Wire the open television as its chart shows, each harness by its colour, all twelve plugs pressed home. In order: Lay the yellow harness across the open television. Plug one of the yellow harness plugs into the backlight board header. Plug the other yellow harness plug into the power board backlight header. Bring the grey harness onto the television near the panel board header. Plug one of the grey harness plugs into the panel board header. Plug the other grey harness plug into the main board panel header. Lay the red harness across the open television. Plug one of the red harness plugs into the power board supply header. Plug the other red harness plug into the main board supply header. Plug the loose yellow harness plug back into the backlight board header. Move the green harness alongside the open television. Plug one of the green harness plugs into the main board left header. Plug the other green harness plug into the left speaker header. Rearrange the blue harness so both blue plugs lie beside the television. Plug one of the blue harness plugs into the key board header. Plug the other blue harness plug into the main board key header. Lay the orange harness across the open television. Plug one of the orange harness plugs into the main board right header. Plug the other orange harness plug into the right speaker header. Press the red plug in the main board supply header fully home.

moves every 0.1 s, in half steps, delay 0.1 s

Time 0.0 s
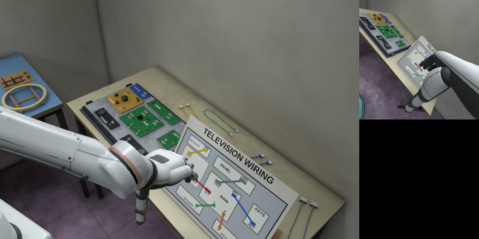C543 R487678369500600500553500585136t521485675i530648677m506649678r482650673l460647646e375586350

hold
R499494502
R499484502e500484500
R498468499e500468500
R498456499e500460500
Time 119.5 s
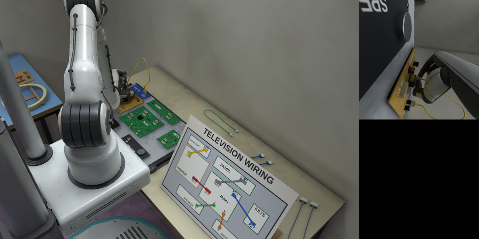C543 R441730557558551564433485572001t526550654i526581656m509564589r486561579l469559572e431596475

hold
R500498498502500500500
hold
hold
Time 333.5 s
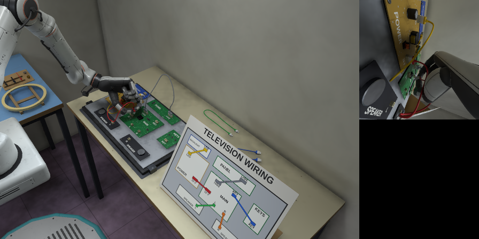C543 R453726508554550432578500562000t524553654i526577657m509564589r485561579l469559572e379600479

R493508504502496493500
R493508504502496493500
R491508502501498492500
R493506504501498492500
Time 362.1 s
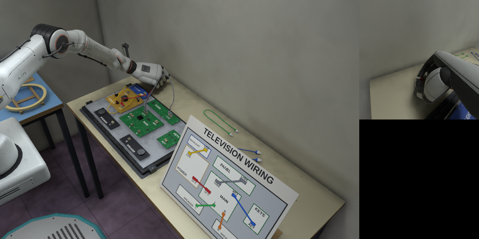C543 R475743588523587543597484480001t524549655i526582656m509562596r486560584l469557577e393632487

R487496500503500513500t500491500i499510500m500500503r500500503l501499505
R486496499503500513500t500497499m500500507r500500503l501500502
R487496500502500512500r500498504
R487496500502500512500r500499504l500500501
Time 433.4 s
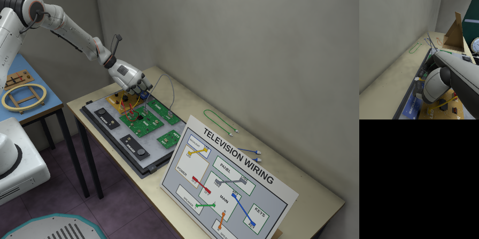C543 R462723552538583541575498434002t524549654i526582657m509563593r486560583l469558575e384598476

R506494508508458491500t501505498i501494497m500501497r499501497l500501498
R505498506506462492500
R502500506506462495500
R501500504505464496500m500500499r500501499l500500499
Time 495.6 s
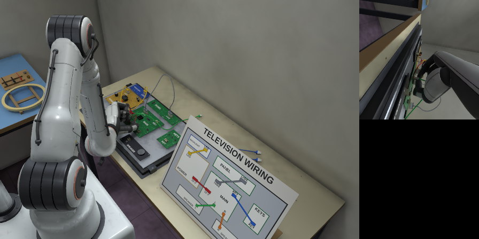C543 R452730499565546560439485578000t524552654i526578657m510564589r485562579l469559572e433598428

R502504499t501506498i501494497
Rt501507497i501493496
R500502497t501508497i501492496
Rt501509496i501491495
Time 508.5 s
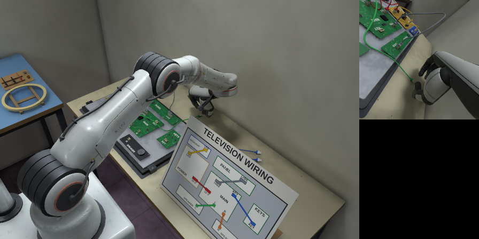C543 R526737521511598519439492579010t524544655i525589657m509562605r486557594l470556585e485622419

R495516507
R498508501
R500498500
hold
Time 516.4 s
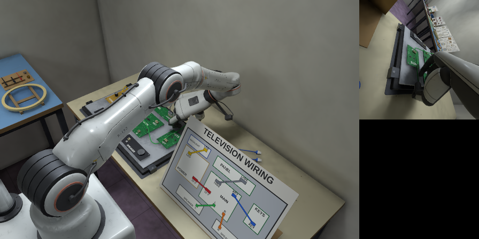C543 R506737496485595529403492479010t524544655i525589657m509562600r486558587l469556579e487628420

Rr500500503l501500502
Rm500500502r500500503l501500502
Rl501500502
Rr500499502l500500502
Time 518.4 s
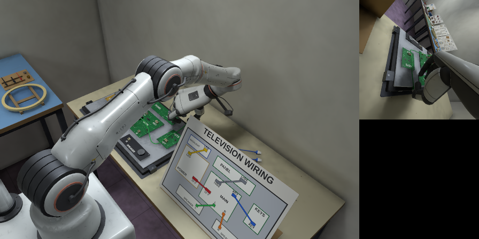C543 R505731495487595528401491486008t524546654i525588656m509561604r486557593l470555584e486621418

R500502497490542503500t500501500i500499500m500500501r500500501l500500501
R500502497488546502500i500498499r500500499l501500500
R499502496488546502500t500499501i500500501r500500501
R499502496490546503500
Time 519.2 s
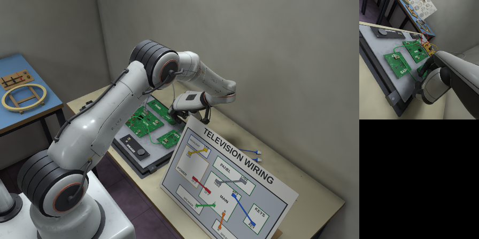C543 R506734494499599516415490552007t524546655i525587657m509561605r486557594l470556584e483606412

R500498497497518500500
hold
hold
hold
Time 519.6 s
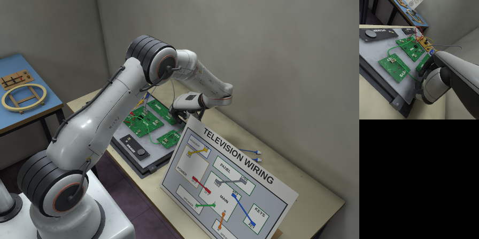C543 R506734494500599514422491561007t524546655i525587657m509561605r486557594l470556584e483604411

R499500498
R499506498
R499508498
R499508498
R500506500
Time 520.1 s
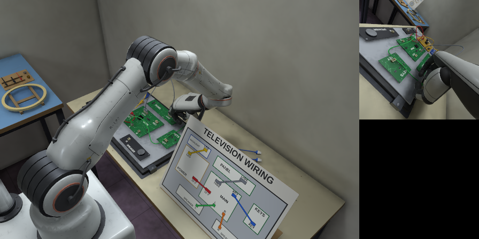C543 R506735494500599514421491561007t524546655i525587657m509561605r486557594l470556584e483605412

R499504498
R499504498
R500504497
R500504497
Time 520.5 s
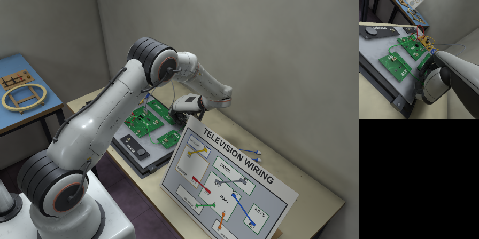C543 R506737495500599514421491561007t524546655i525587657m509561605r486557594l470556584e483606412

R500504497
R499504498
R499504498
R499498498
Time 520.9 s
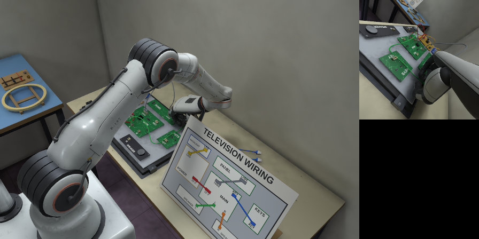C543 R506738494500599514421491561007t524546655i525587657m509561605r486557594l470556584e484607413

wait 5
R499498496t500505500i500494500
hold
Rt500505500i501494500
Rt500503500i501494500
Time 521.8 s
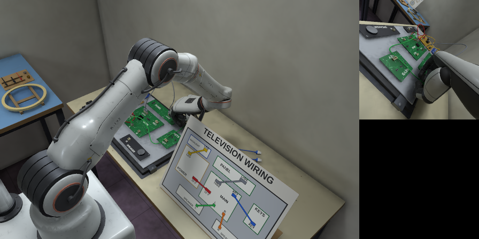C543 R506738494500599514421491561000t524550655i525583657m509561605r486557594l470556584e483607412

Rt500503500i501494500
Rt500503500i500494500
Rt500504500i500495499
Rt500504500i501494499
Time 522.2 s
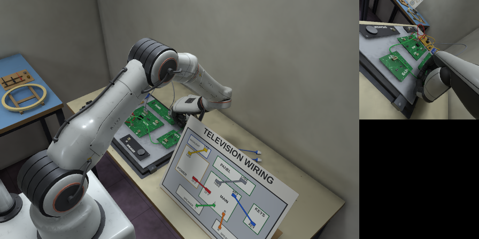C543 R506738494500599514421491561000t524553655i526577657m509561605r486557594l470556584e483607412

R500500497t500505499
Rt500505499
Rt500502498i500497498
Rt501506497i501494496m500501497r500501497l500500498
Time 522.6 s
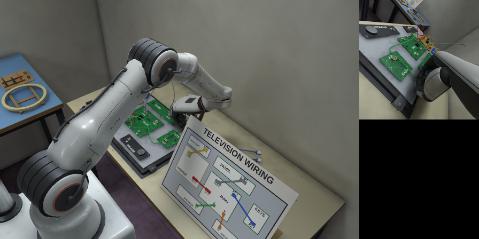C543 R506737494500599514421491561000t524556656i527574658m509561605r486557594l470556584e483607412

Rt501509495i502491494m500499495r500500496l500500496
R502498499t501510495i502490494m500500495r500500496l501500496
R506496498m500500495r500500496l501501496
R512494495m500500495r500500496l501501496
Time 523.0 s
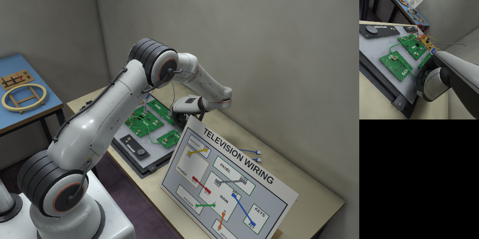C543 R506738494500599514421491561000t524557655i527574657m509561600r486557590l470556580e484607412

R518494493m500500496r500501496
R522496492500502500500t501507496i502493496m500500496r500501496l500501497
R522498492500504500500t501504498i501495498m500500496r500501496l500501497
R518500493500506500500m500500496r499501496l500501497
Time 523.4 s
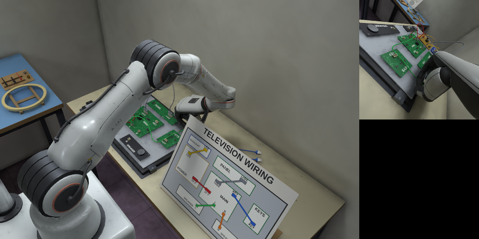C543 R510737493500599514422491562000t525557655i527574657m510562594r486558585l470557576e486608411

Rm500501497r499501497
Rm500502498r499502498l500501498
Rl500501499
Rr500502499
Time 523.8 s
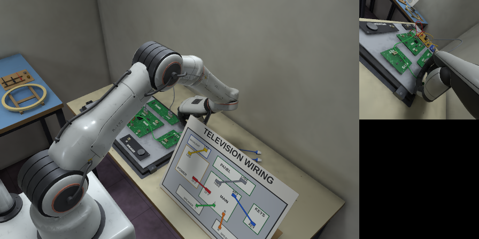C543 R512737493500599514423491564000t525556655i527573657m510563590r486559581l469559573e486608411

hold
hold
Rt500504498i500496498m499500501l500500501
Rt500500499i500502499m500498504r500499502l501499502
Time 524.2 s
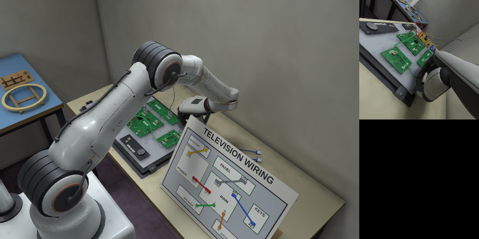C543 R512737493500599514423491564000t524556655i527573657m509563590r486560580l469559573e486608411

Rt500494499i499509499m499499510r500497509l501497508
Rt500491500i498512500m500499507r500498507l501497510
Rt500491500i498511500m500500504
Rt500496500i499505500m500500503r500500503l501499503
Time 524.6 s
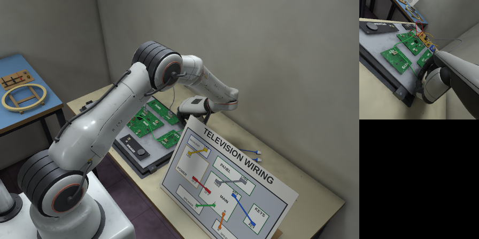C543 R512737493500599514423491564004t524548654i525585657m509562599r486558588l469556583e486608411

Rt500499500l501500502
Rm500500503r500500503
Rm500500503r500500503l500500501
Rm500500503
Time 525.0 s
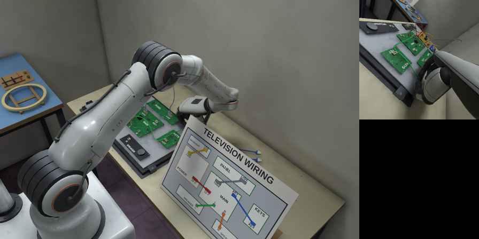C543 R512737493500599514423491564006t524547654i525587656m509561602r486558592l470556585e486608411

Rm500500503r500499502
R500496497
R500490497
R499482498
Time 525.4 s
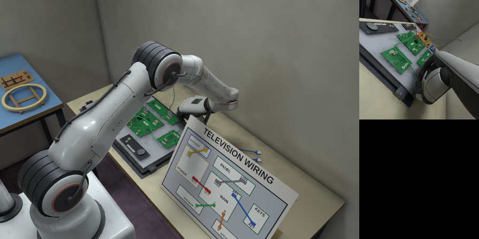C543 R512737493500599514423491564006t524547654i525587656m509561605r486557594l470555585e486608411

R503472497500506500500
R513454494500520500500
R524440491500532500500
R525438489500536500500
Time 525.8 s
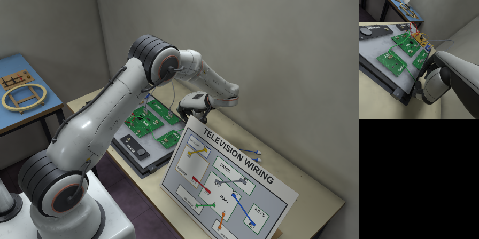C543 R515728492502599514433491574006t524547654i525587656m509561605r486557594l470555585e483599407

R521450490500530500500
R510474494500516500500
hold
R500500500
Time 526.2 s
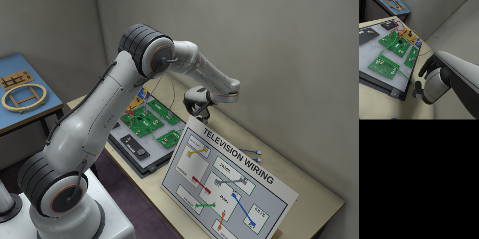C543 R518721491504599514444491583006t524547654i525587656m509561605r486557594l470555585e481593403

hold
R498496501502504499500t500499500i500501500
R498494510503514500500
R497490518506528500500
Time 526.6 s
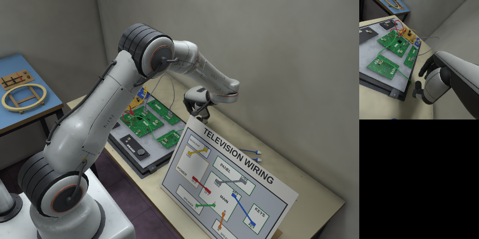C543 R518721492504599514448490585007t524546654i525588656m509561605r486557594l470555585e480592403

R496482527508542501500
R500474531511552501500
R503472529513556503500
R502476522513554503500
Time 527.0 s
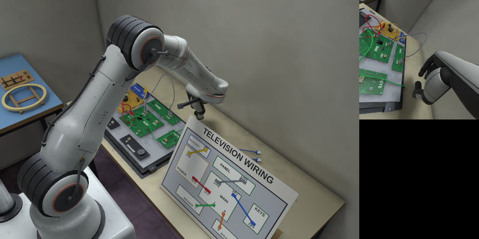C543 R518716500508598519483483597007t524546654i525588657m509561605r486557594l470555585e474586402

R503482516511550504500
R503486510509546505500
R504490507509542508500
R504492505509540508500
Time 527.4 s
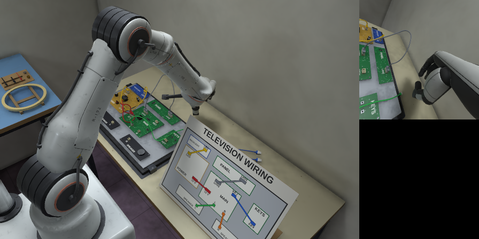C543 R519713503510597523518475595007t524546654i525588657m509561605r486557594l470555585e468582401

R503496503509536508500
R503498500509534508500
R503498500509534508500
R506500500506534508500
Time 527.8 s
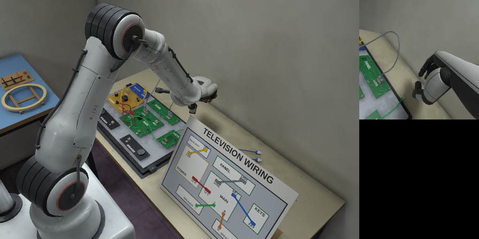C543 R519713504509596527545472585007t524546654i525588657m509561605r486557594l470555585e465581403

R506502498506534508500
R505504496506534508500
R505506493505534509500
R503506495505534509500
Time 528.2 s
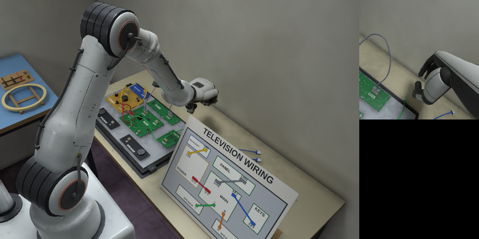C543 R520714504509595529565472571007t524546654i525588657m509561605r486557594l470555585e463581404

R505506493504536507500
R504508492504536507500
R504510492504536507500
R504510492504538507500
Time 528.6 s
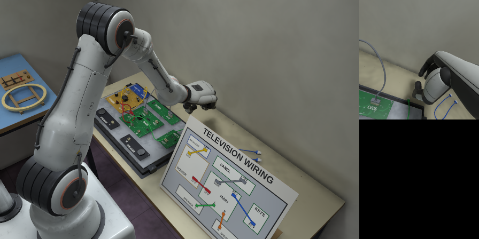C543 R521716504510595531585476547007t524546654i525588657m509561605r486557594l470555585e459582408

R502512490502540509500
R501512489502542509500
R501512486502542509500
R501512486501544510500
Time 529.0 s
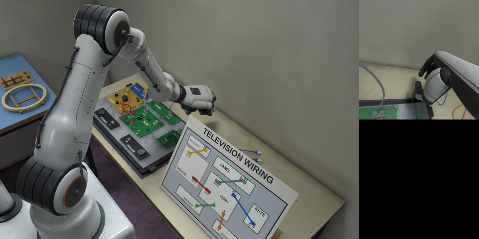C543 R522718502511594531596482522007t524546654i525588657m509561605r486557594l470555585e457584411

R500514487499546508500
R497514487499548508500
R494514484498550510500
R493514482497552513500
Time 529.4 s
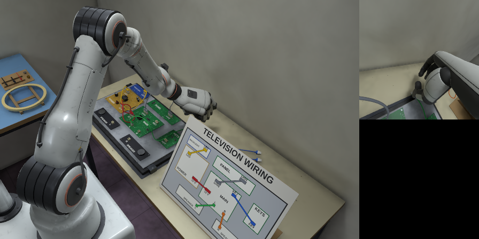C543 R521722499514595527598491482007t524546654i525588657m509561605r486557594l470555585e454589417

R490516482496554511500
R489518483496554511500
R484520484495552512500
R484524490493544511500
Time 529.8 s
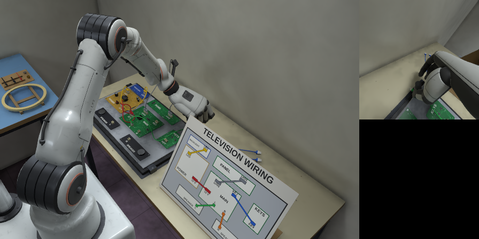C543 R519727495515597520583499445007t524546654i525588657m509561605r486557594l470555585e454597424

R485532497495530507500
R490536501498518504500
R496530501498508501500
R500520503
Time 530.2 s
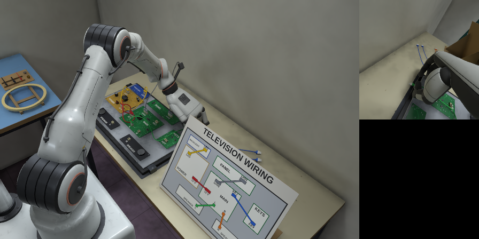C543 R516733495514598516573500432007t524546654i525588657m509561605r486557594l470555585e454604428

hold
hold
hold
hold
R498502504500502500500
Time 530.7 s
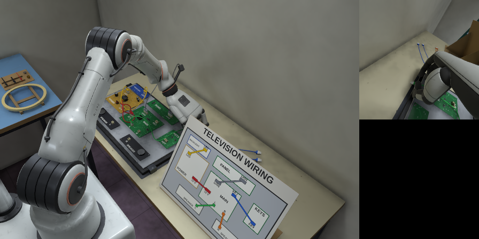C543 R516735496514598515573500432007t524546654i525588657m509561605r486557594l470555585e454606429

R499506511500506500500
R497510513500506500500
R496508511500506500500
hold
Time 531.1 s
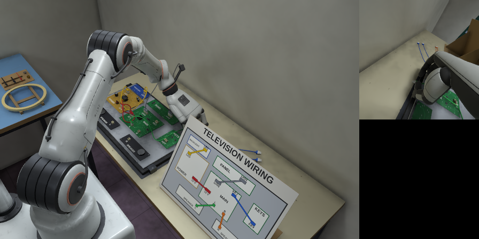C543 R516737498515598514571500429007t524546654i525588657m509561605r486557594l470555585e454611432

hold
hold
hold
R500502497500502500500
R500506497500506500500
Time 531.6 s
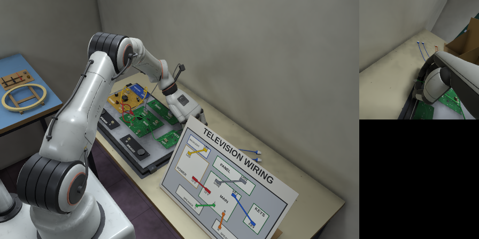C543 R516738499515598514570500429007t524546654i525588657m509561605r486557594l470555585e454612432

R502508499500506500500
R502508499
R500508497
R502508499
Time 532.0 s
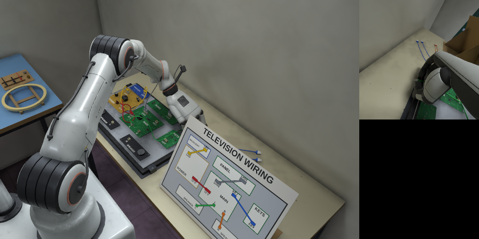C543 R516740499515598513568499426007t524546654i525588657m509561605r486557594l470555585e455615433

R502508499
R500506497
R500496497
hold
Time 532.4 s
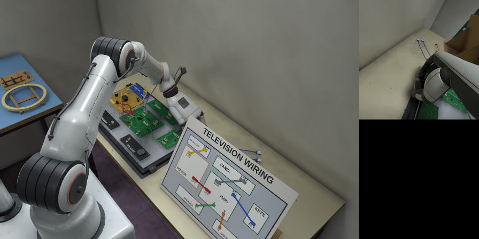C543 R516741499515598514568500426007t525546654i525588657m509561605r486557594l470555585e455615433

hold
R499498498
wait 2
Rt500503500i500497500
R500500500t500505500i501495500
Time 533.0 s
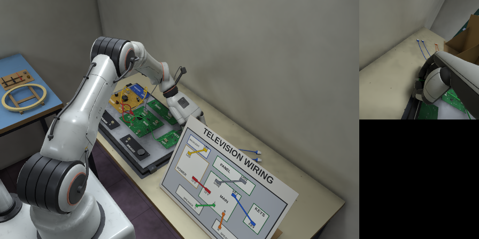C543 R516741499515598513568500426007t525547654i525588657m509561605r486557594l470555585e455615433

hold
Rt500503500i501495500
Rt500502500i500495500
Rt500502500i500495500
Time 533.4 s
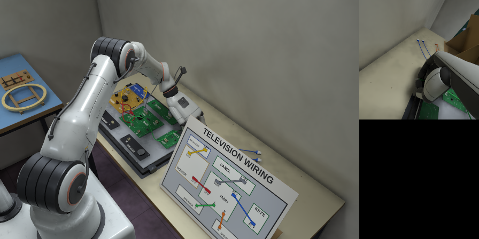C543 R516741499515598513568500426000t525551654i526581657m509561605r486557594l470555585e455616434

Rt500503500i500495500
Rt500504500i501495500
Rt499500500i500499499
R500500497t500503498i501496497m500500499r500501498l501500498
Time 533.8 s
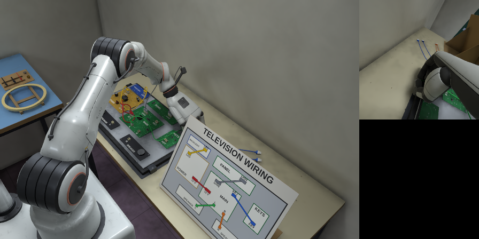C543 R516741499515598513568500426000t525552655i526578658m509561605r486557594l470555585e455616434

R502502499t500505497i501494496m500499495r500500496l501501496
Rr500500496
Rm500500495r500500496l501501496
Ri501494498m500500495r500500496l501501496
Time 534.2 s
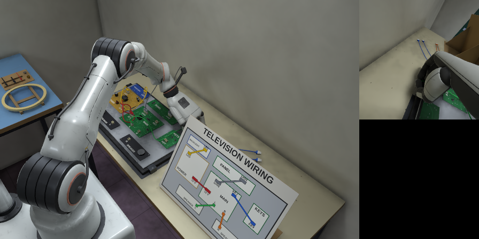C543 R517742499515598514568500426000t524552655i526578657m509561600r486557589l470556580e455616434

Rt500504499i500496499r500500496
Rm500500496r500501496l500500497
Ri501495497m500501497l500501497
Rt500505498i501494497m500501497r499501497
